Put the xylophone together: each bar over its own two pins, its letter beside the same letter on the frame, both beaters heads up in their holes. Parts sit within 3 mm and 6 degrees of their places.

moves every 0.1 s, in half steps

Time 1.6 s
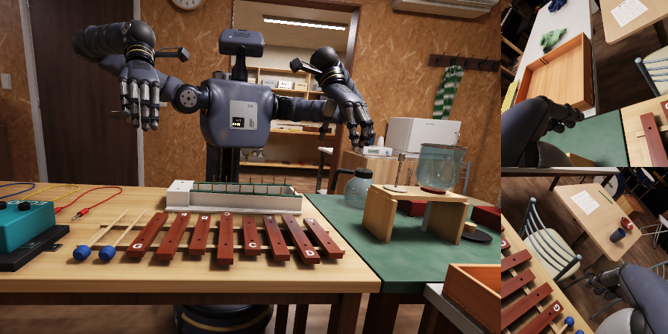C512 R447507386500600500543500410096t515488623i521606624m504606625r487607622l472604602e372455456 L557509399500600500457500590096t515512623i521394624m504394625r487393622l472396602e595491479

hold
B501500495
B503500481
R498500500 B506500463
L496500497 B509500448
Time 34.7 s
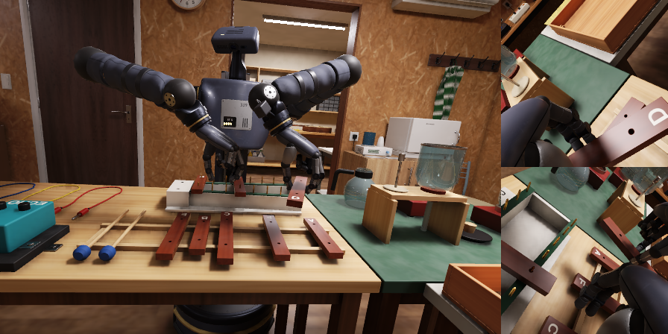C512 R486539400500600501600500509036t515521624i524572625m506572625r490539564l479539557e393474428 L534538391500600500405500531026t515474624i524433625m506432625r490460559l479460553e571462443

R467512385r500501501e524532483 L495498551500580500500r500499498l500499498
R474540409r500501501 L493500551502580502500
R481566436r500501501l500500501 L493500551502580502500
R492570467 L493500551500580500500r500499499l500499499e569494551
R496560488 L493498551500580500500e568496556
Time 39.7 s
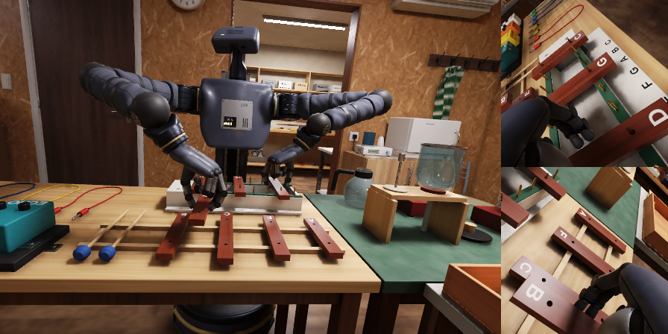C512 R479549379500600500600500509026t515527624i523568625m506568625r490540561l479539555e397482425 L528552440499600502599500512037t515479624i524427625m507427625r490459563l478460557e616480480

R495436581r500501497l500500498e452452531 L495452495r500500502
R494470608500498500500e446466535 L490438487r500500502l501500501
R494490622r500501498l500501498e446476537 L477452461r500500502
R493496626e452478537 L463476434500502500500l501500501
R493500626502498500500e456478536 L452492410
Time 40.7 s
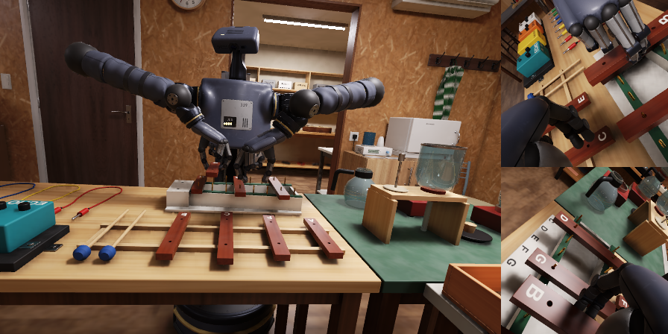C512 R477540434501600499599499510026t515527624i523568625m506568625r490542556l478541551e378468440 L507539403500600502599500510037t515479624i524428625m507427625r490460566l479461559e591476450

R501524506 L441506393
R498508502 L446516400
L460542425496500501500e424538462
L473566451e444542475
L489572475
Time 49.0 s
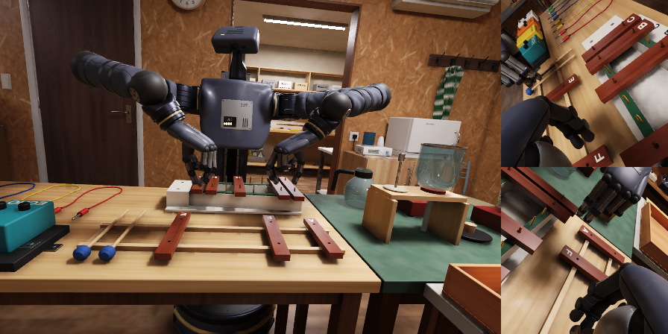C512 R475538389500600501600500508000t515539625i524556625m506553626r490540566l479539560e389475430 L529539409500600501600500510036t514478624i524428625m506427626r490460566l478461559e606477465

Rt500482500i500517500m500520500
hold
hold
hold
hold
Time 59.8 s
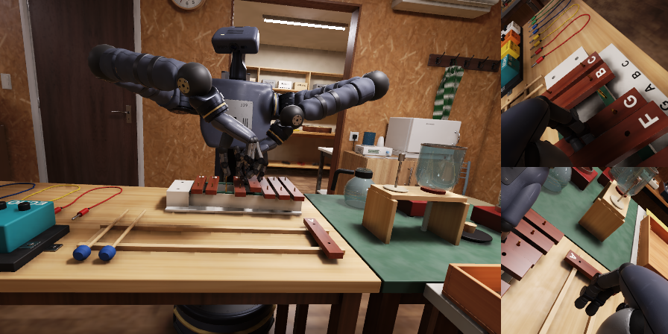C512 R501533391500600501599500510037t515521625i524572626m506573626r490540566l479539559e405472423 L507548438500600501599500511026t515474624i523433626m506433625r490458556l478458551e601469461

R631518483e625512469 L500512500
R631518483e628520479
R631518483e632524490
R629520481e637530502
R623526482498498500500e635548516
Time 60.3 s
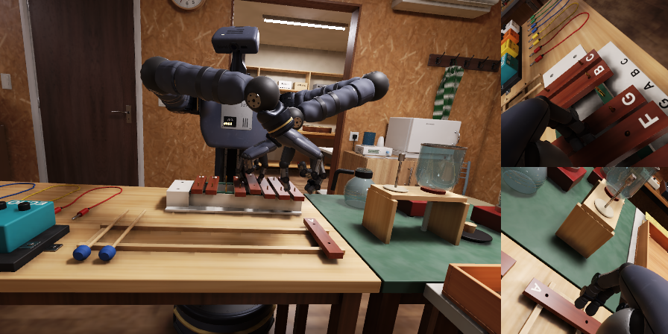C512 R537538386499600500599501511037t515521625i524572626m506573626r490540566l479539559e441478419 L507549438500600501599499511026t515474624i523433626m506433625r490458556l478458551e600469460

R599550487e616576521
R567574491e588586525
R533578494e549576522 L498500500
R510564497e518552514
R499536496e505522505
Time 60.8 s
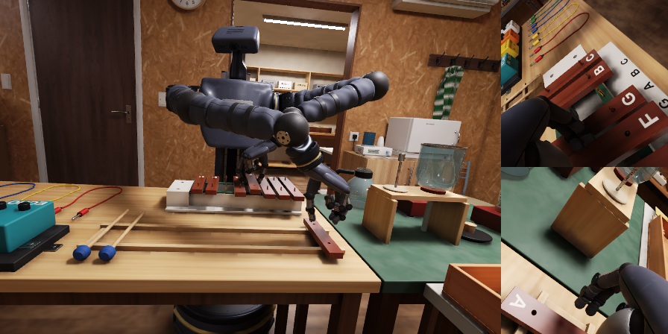C512 R549555385499600500599501511037t515521625i524572626m506573626r490540566l479539559e462497424 L507549438500600501599500511026t515474624i523433626m506433625r490458556l478458551e600469460

hold
hold
hold
R498500500
hold
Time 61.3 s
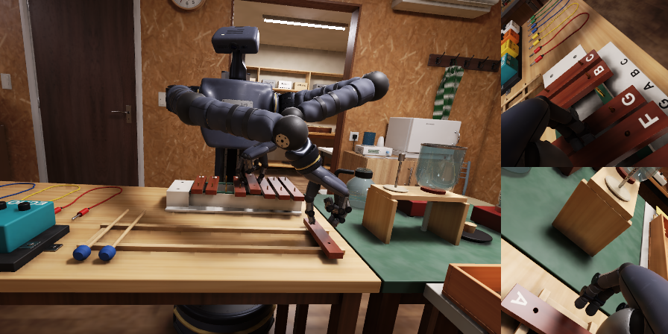C512 R549556385499600500599501511037t515521625i524572626m506573626r490540566l479539559e462497424 L507549438500600501599500511026t515474624i523433626m506433625r490458556l478458551e600469460

L500500500t500492498i500505499m500504499
L500502500t500501500i500501500m500501500
Lt500502500i500498500m500498500
Lt500502500i500497500m500497500
L500492500t500503500i500496500m500496500
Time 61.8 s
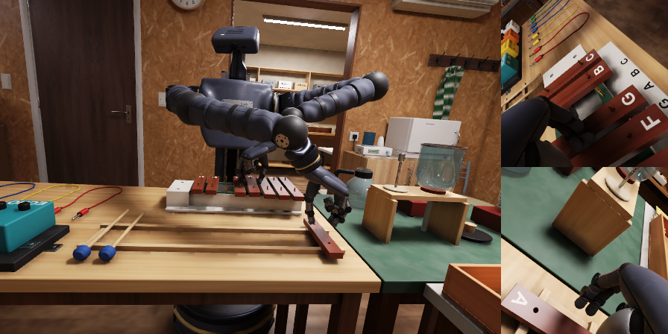C512 R549556385499600500599501511037t515521625i524572626m506573626r490540566l479539559e462497424 L507549438500600501599499511030t515476624i524430626m506430626r490458556l478458551e600469460

L500478502t500504500i500496500m500496500
L508460499m500498500r500501502l500501501
L520448497r500503503l501503503
L547450492r500501506l501502505e539494549
L587464484r500501504e556512573
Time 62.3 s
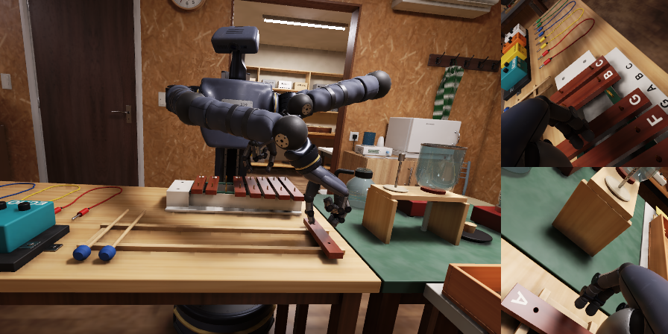C512 R549556385499600500599501511037t515521625i524572626m506573626r490540566l479539559e462497424 L515538436500600500599500511037t515479624i524427626m506427626r490460561l479461555e606467467

L614476479r500500503e564530588
L628480475r500500502l500499503e559536591
R500506500 L634478474r500500502e546532585
R498518500500502498500 L634478474r500500502e534528574
R498526500 L632480474500500498500r500500502l500500501e522518560
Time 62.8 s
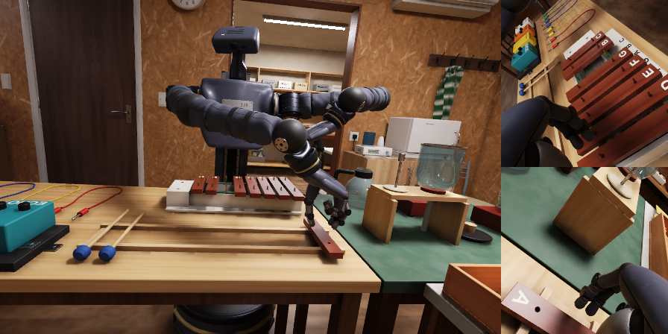C512 R549558385500600499599500510037t515521625i524572626m506573626r490540566l479539559e462498424 L550532430500600500599500511037t515479624i524427626m506427626r490460564l478460558e620476490

R498530500 L630480475r500500502e517514550
R500528502502500500500 L610482479l500501501e508508529
R500520500 L579490485
R500512500 L545494490
L517496494
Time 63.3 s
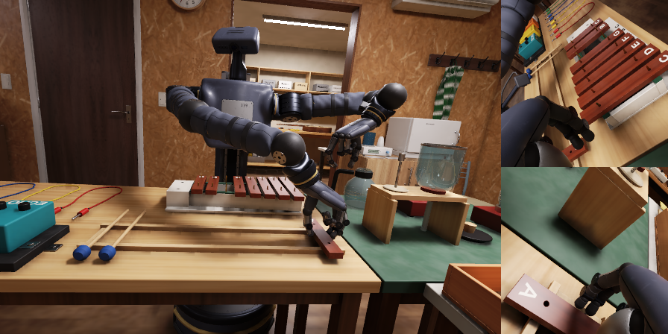C512 R549564385500600501599500510037t515521625i524572626m506573626r490540566l479539559e463502425 L572528426500600500599500511037t515479624i524427626m506427626r490460566l478461559e622478499

hold
L498500500500500500500
hold
hold
R498500500t500506500i500494500m500494500
R498502500
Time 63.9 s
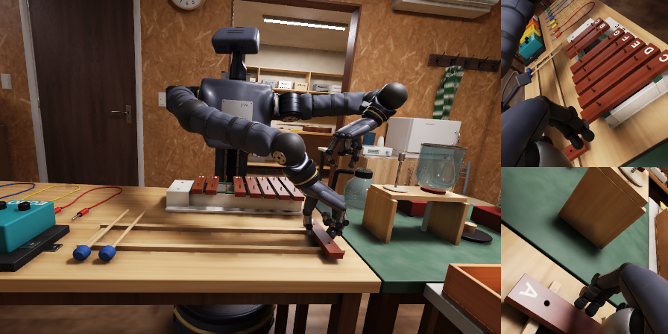C512 R549564385500600500599500510031t515524625i524570626m506571626r490540566l479539559e463502425 L572528426500600500599500511037t515479624i524427626m506427626r490460566l478461559e622478498

Rt500506500i500494500m500494500
Rt500501500i500499500m500499500
Rt501507498i500497499m500497498
R500498500t501514496i499494498m500494497r500500497l500500498
R500486500t502518495i499492498m500492497
R500466500i499492498r500500497l501500497
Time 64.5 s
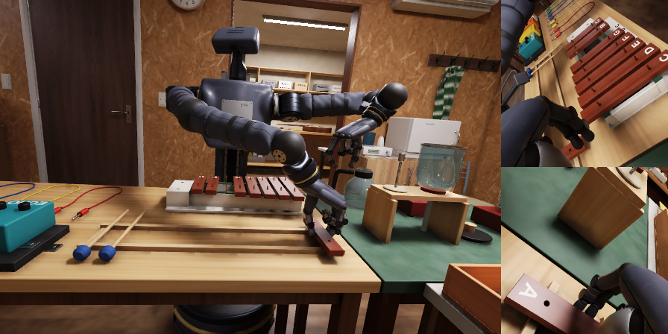C512 R549562385500600500599500510026t515527624i524568625m506568625r490540563l479539557e463502425 L572529425500600500599500511037t515479624i524427626m506427626r490460566l478461559e622478498

R498432502t501516496r500500497
R493402507l501501498
R471396522r500500497l500500498e440430472
R447410541
R423446561r500501497l500500498
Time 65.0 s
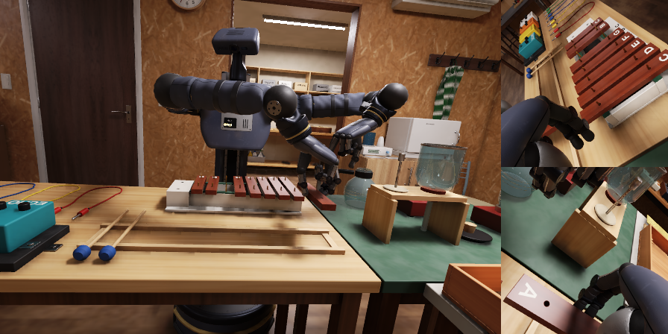C512 R543540389500600500599500510026t515527624i524568625m506568625r490540560l479540554e449487420 L572529425500600500599500511037t515479624i524427626m506427626r490460566l478461559e622479498

R409476573
R398496582e374470495
R395500587r500501498l500501498e376468506
R393500589e379470518
R391504589e385478527
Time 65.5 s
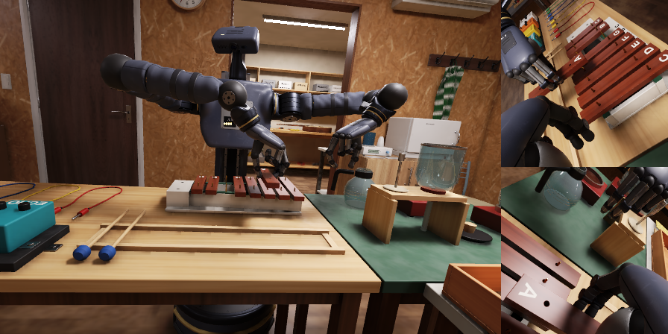C512 R514537414501600499599499510026t515527624i524568625m506568625r490541557l478541552e415478420 L572529426500600500599500511037t515479624i524427626m506427626r490460566l478461559e622478498

R391502589t502516496r499501499l500501499
R393502589
R404502579
R420508565
R449522543e453504526
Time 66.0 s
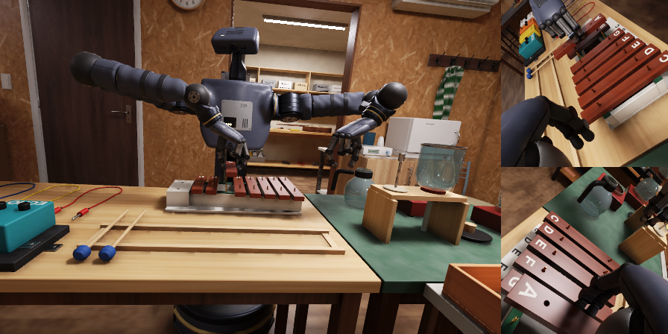C512 R488538434501600500600499510026t515527624i524568625m506568625r490542556l478542551e388476431 L572528426500600500599500511037t515479624i524427626m506427626r490460566l478461559e622478498

R476536519
R493530505
hold
hold
hold
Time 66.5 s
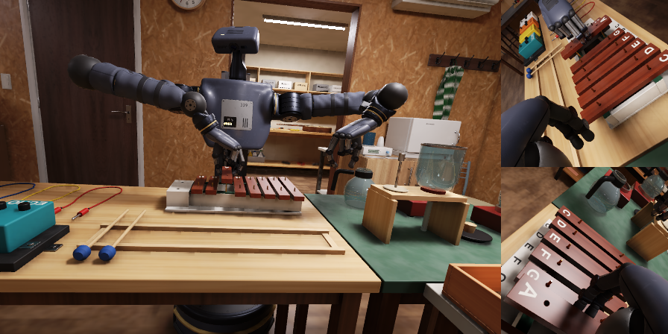C512 R487543436500600500599500510026t515527624i524568625m506568625r490542556l478542551e385478432 L572528426500600500599500511037t515479624i524427626m506427626r490460566l478461559e622478498

R500504502
R498508502500500498500
R498512502
R498514500
R500516500
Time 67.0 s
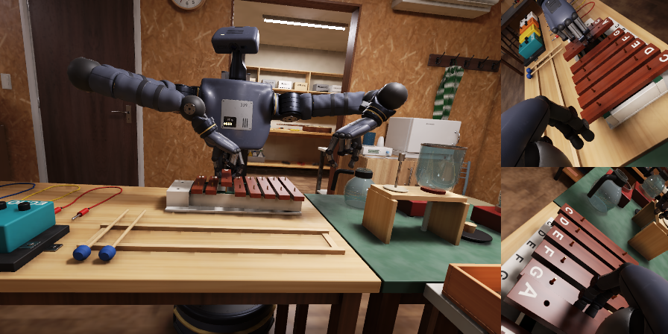C512 R486546436501600500599499510026t515527624i524568625m506568625r490542556l478542551e385479432 L572528426500600500599500511037t515479624i524427626m506427626r490460566l478461559e622478498

R500518500
R500516500
R500510500
R500504500
hold
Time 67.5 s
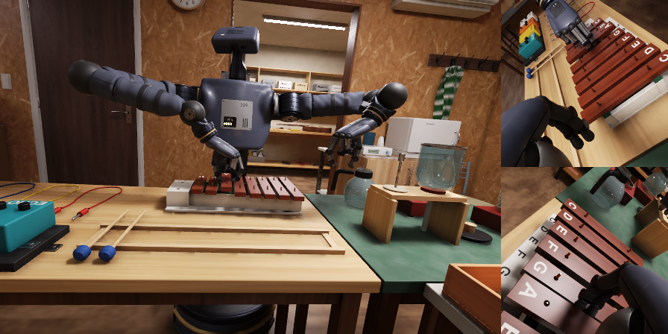C512 R487549436501600500599499510026t515527624i524568625m506568625r490542556l478542551e385481431 L572528425500600500599500511037t515479624i524427626m506427626r490460566l478461559e622478498

R500500500
hold
Rt501512497i499493498m500494498r500501500
R500500500t500504499i500498499m500498499
R500502500t500499500i500501500m500501500r500499500
Rt500498500i500502500m500502500r500499500
R500498500t500497500i500503500m500503500
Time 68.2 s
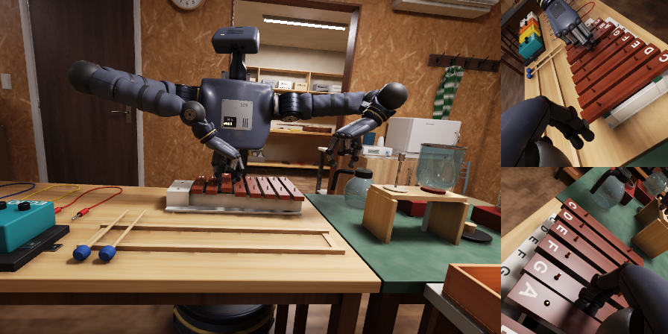C512 R487549436501600500599499510030t515525624i524570625m507570625r490542556l478542551e385481431 L572528426500600500599500511037t515479624i524427626m506427626r490460566l478461559e622478498

R500486500t500496500i500504500m500504500
R498472500500502500500t500496500m500503500
R495456495500508500500t500497500m500501500r500499502l500499501
R490450487500516500500r500499506l501498505e484468516
R478466469500534500500l500499504 L492498499
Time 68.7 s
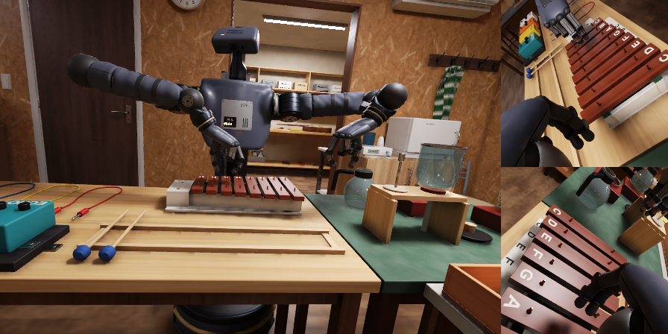C512 R485540434501600500600499501037t515521624i524573625m507573625r490541560l478540554e383477434 L572528425500600500599500511037t515479624i524427626m506427626r490460566l478461559e622478498

R463488448502554500500l501498504 L478498499500498498500
R453498436502568500500r500500502l501498503 L443496497502496498500
R448500430500576500500r500500502l501499503 L412490494504494497500
R450500426498578500500r500500502 L390488492504494501500e481472448
R450500426500580500500r500500502 L378490494503494506500e474470439
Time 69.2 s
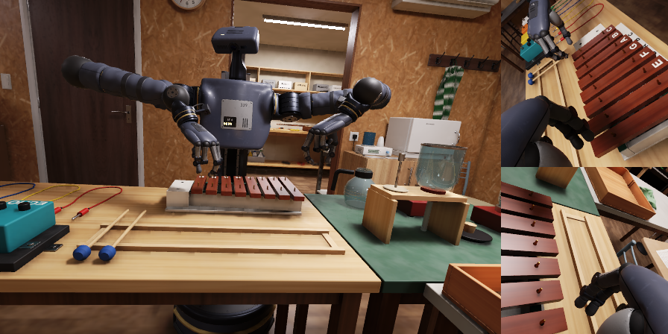C512 R472539415501600500579499438037t515521624i524573625m507573625r490541564l479539558e374477441 L551526424500600503599499515037t515479624i524427626m506427626r490460566l478461559e620474490

R450500426500580500500r500500502l500500501 L376490494504494512500e472474439
R450500426500580502500l500500501 L376488492504492516500e467482436
R450500426500578502500l500500501 L376488492505492522500e466486438
R450500426500578502500 L376490492508492527500
R450500426500578502500 L378490492510492531500
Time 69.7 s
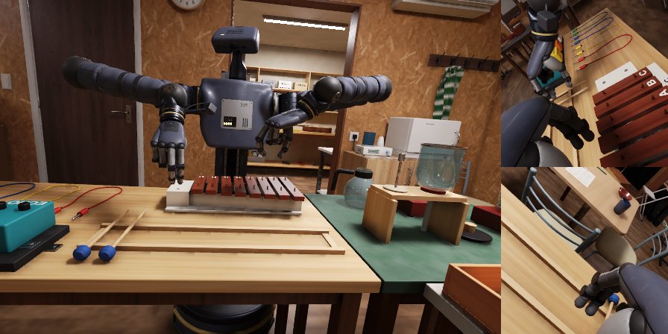C512 R458539395501600500516500401037t515521624i524573625m507573625r490541566l478539559e375477440 L516523423482598508596515522037t515479624i524427626m506427626r490460566l478461559e610469473

R452500426500580502500e534492471 L380488492511492535500e462520439
R452500426500580502500e538490469 L384490491513490539500e462532443
R450500428500578502500e542496468 L392492490515490538500e465548446
R450502428500578502500e544500468 L418494493512492533500e473550461
R450502428500578500500e550502467 L449496495509494523500e487548478
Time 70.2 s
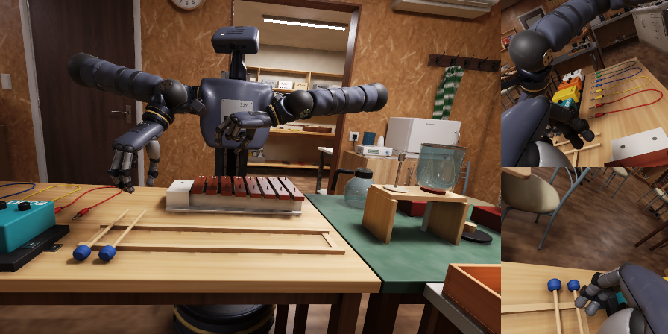C512 R444539375501600500444500417037t515521624i524573625m507573625r490541566l478539559e385476432 L488521421453587518586540532037t515479624i524427626m506427626r490460566l478461559e600478458

R452500428500578500500 L477498497504496512500e495532491
R452498428500578502500
R452506430500576502500
R455516433498572502500
R465546446498556500500
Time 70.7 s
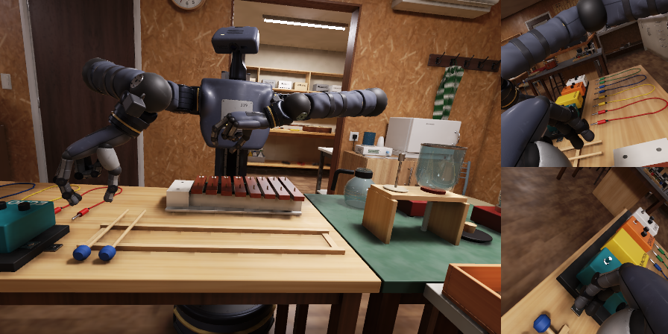C512 R431542356500600500404500473037t515521624i524573625m507573625r490541566l478539559e401481424 L486521421450585518584542533037t515479624i524427626m506427626r490460566l478461559e600482456

R475574465500538500500e548542482
R485578482500520500500e535536487
R495562495498506500500e515528494
R498534500e504520499
R500510500
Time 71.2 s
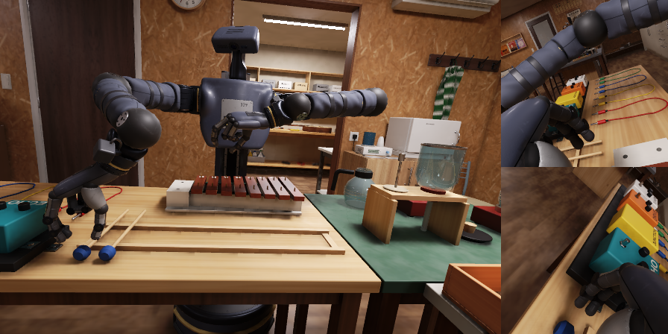C512 R429557353500600500401500486037t515521624i524573625m507573625r490541566l478539559e408490421 L486521421450585518584542533037t515479624i524427626m506427626r490460566l478461559e600482456

hold
hold
R502510500t500501500m500499500
R502524500i500499500
R502532500
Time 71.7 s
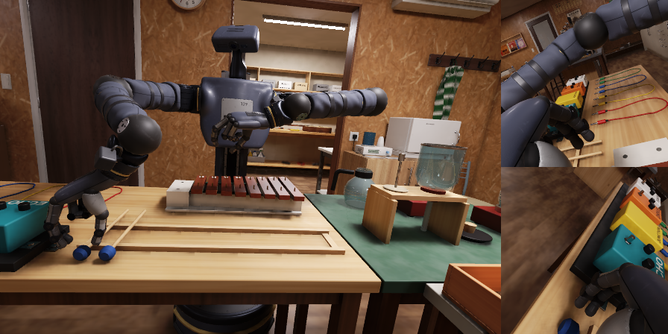C512 R429561353500600500401500485036t515522624i524573625m507572625r490541566l478539559e409491420 L486521421450585518584542533037t515479624i524427626m506427626r490460566l478461559e600482456

R500530498
R500524498
R500516500
R500508502
hold
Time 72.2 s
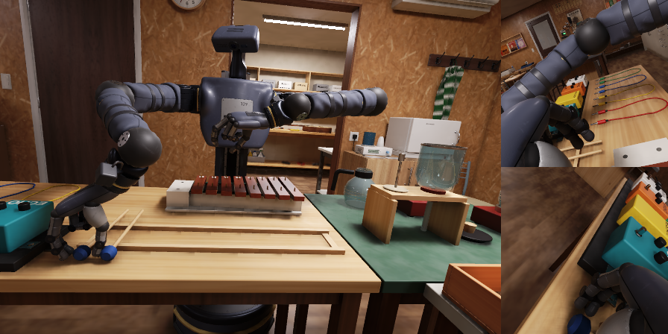C512 R429566352500600500401500485035t515522624i524572625m507572625r490541566l478539559e410494420 L486521421450585518584542533037t515479624i524427626m506427626r490460566l478461559e600482456

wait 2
Rt500505500i500495500m500495500
hold
Ri500495500m500495500
Rt500504500i500495500m500495500
Rt500504500i500495500m500495500
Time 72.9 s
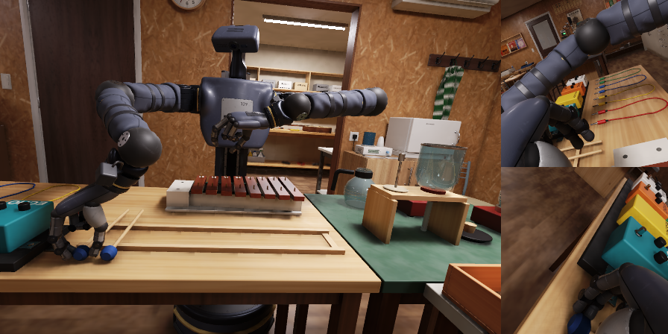C512 R429566353500600500401500485025t515527624i524566625m507566625r490541566l478539559e410494420 L486521421450585518584542533037t515479624i524427626m506427626r490460566l478461559e600482456

Rt500504500i500495500m500495500
R500500500t500501500i499499500m500499500
Rt500506498i499498499m500497498
Rt501510497i499497499m500496498r500500497l501500497
Rt501509498
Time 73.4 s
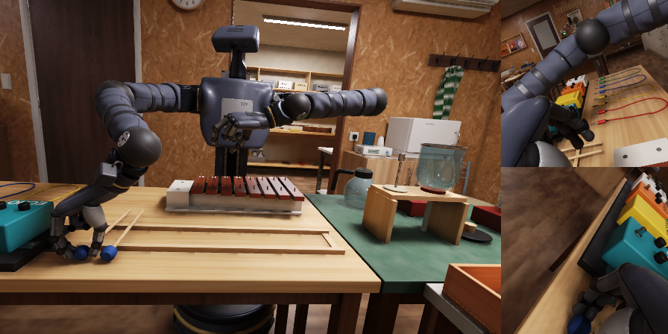C512 R429566352500600500401500485021t515528624i524564625m507564625r490541565l479539559e410494420 L486521421450585518584542533037t515479624i524427626m506427626r490460566l478461559e600482456

Rt500506499i500498499m500497499r500500497
Rr500500497l501501497
hold
Rr500500497l500501498
hold
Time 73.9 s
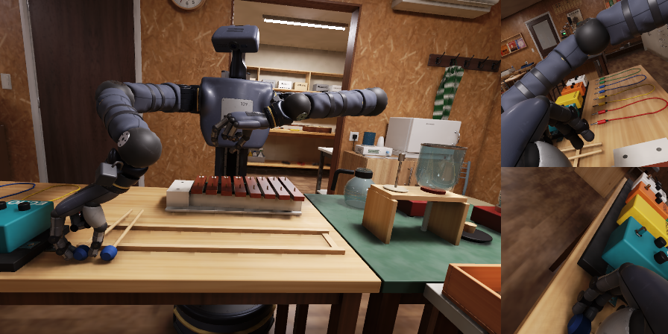C512 R429566352500600500401500485021t515528624i524564625m507564625r490541560l479540554e410494420 L486521421450585518584542533037t515479624i524427626m506427626r490460566l478461559e600482456

R500492500
R500480500r500501499l500501499
R500456500
R500428500
R498414502502498500500e488452502 Le500502500
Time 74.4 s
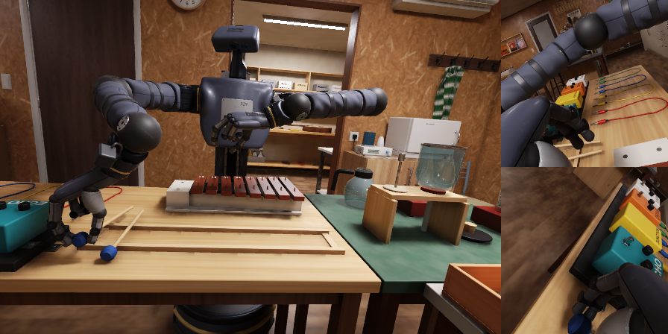C512 R429559352500600499401500485021t515528624i524564625m507564625r490541559l478541553e408490421 L486521421450585518584542533037t515479624i524427626m506427626r490460566l478461559e600482456

R499420506506496497500e488452504
R502454516515494488500 L500500500
R504502528527488476500
R505536536536480467500
R506548542539476460500
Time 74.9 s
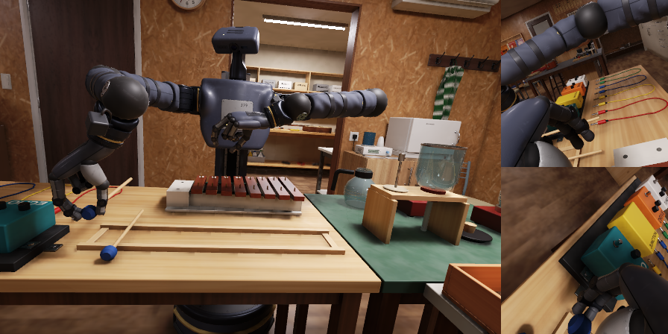C512 R430549359515597518405519477021t515528624i524564625m507564625r490541559l478541553e403486422 L486521421450585518584543533037t515479624i524427626m506427626r490460566l478461559e600482456

R508542545537476459500
R508534547535474457500
R508522547532474455500
R508508547530474454500
R508496547528472452500
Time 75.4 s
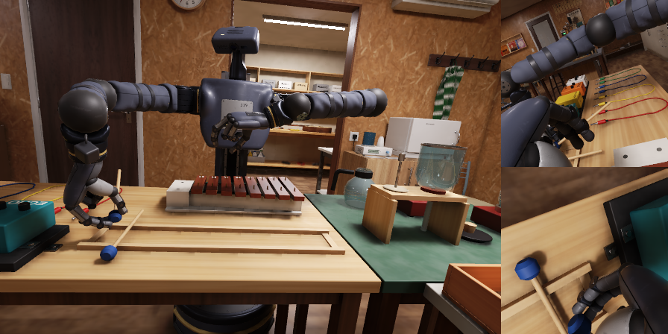C512 R433556371540576551425559470021t515528624i524564625m507564625r490541559l478541553e394494426 L486521421450585518584542533037t515479624i524427626m506427626r490460566l478461559e600482456

R509486549526472452500e476512513
R511474549522474451500r500501499
R513462549518474451500
R513454551516474451500t500507498m499496498
R513446551513476450500t500508498r500500499l500500499
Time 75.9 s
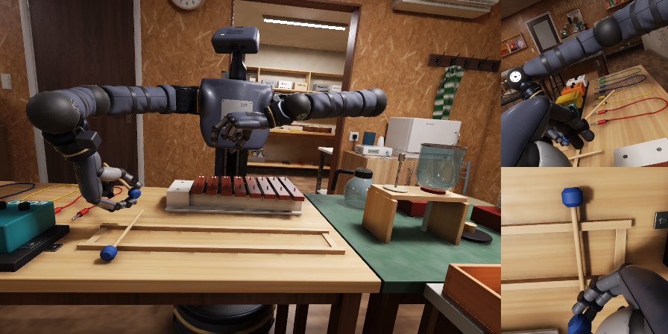C512 R437548386551541575469591471021t515528624i524564625m507564625r490542558l478541553e387498431 L486521421450585518584542533037t515479624i524427626m506427626r490460566l478461559e600482456

R513440551511478448500t500509498i499498500m499495498r500501498l500501499
R513434551509478448500t500508498l500501498
R515428550505478449500i499497500
R515424550503480447500e471502524
R515424552501482447500
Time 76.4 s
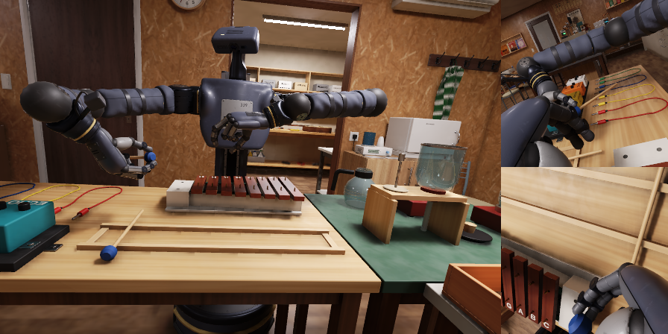C512 R441527402545509589526594478021t515529624i523564626m506564625r490543556l478542551e378500437 L486521421450585518584542533037t515479624i524427626m506427626r490460566l478461559e600482456

R515426552499484448500
R515428550497484448500
R515430550495486448500
R517432552493486448500
R515438552491488449500
